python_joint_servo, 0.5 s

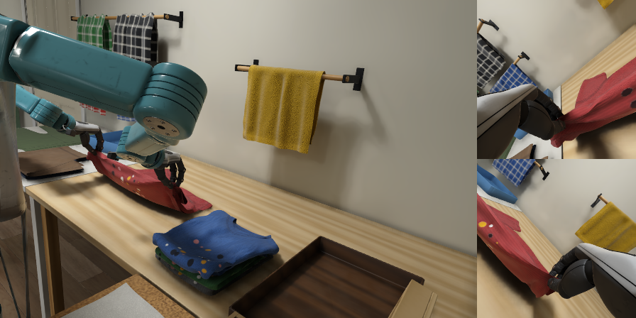R joints 81 59 -114 125 -6 -54 98, 473 -205 112, 32 7 -95, 92 20 33, 0, tips 16 43 122, 21 56 125, 4 56 124. L joints 65 49 -97 126 -2 -87 102, 469 207 113, 32 7 -95, -92 -20 -32, 0, tips 15 -41 123, 21 -55 124, 5 -55 124. Torso joints 315. Base. Camera -101 -885 462, 76 59 -28, 63 -77 8
right.servo_j([1.410, 1.032, -1.997, 2.182, -0.103, -0.945, 1.714])
right.gripper.move(0.000)
right.move_thumb(0.016, 0.043, 0.122)
right.move_index(0.021, 0.056, 0.125)
right.move_middle(0.004, 0.056, 0.124)
left.servo_j([1.132, 0.859, -1.688, 2.202, -0.027, -1.523, 1.774])
left.gripper.move(0.000)
left.move_thumb(0.015, -0.041, 0.123)
left.move_index(0.021, -0.055, 0.124)
left.move_middle(0.005, -0.055, 0.124)
torso.move(0.315)
base.move(0.000, 0.000, 0.000)

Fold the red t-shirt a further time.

right.servo_j([1.310, 1.030, -2.061, 2.213, -0.228, -1.005, 1.778])
right.move_thumb(0.017, 0.054, 0.117)
right.move_index(0.021, 0.047, 0.121)
right.move_middle(0.004, 0.055, 0.123)
left.servo_j([1.045, 0.864, -1.775, 2.228, -0.120, -1.547, 1.860])
left.move_thumb(0.017, -0.053, 0.118)
left.move_index(0.020, -0.045, 0.120)
left.move_middle(0.005, -0.051, 0.122)
